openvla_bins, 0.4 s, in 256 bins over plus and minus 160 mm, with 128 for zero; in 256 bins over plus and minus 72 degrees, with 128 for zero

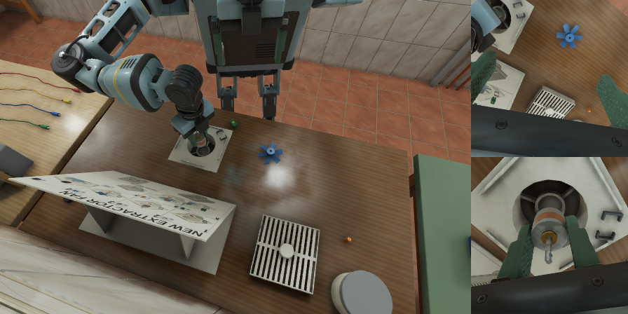R -111 -59 701, 2 49 87, 69 -64 34, 36. L 29 -212 487, 3 49 87, 100 -4 -1, 110. Base. Camera 668, -3 -49 -87

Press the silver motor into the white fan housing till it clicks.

130 142 152 128 128 128 1 128 128 128 128 128 128 255 128 128 128
